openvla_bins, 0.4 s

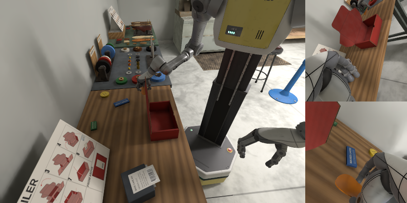R -65 -80 1083, 1 78 62, -100 6 -6, 19, tips 16 26 122, 17 74 124, 7 47 72, -11 44 64. L 347 184 496, -13 87 47, 82 36 -44, 59, tips 12 -13 134, 25 -88 135, 7 -88 136, -12 -89 131. Base. Camera 715, -2 -76 -65

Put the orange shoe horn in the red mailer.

127 114 116 128 128 128 9 128 130 128 129 126 127 128 129 126 128 129 126 128 128 128 128 128 128 146 128 128 128 128 128 128 128 128 128 128 128 128 128 128 128
